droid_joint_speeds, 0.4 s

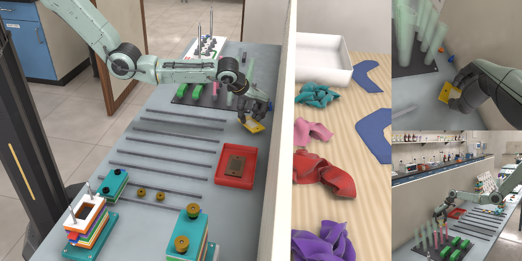R joints 23 31 63 21 -63 -37, 734 -194 41, 0 0 -100, 99 16 0, 36, tips 19 27 148, 30 79 149, 8 84 150, -13 51 67. Torso joints 681. Base. Camera 263 -1124 731, 21 78 -59, 96 -27 -1

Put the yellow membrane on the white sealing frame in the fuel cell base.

[0.00, 0.00, 0.13, -0.02, -0.12, 0.05, 0.82, 0.000, 0.000, 0.000, 0.000, 0.000, 0.000, 0.000, 0.000, 0.000, 0.000, 0.000, 0.000, 0.000, 0.000, 0.000, 0.000]
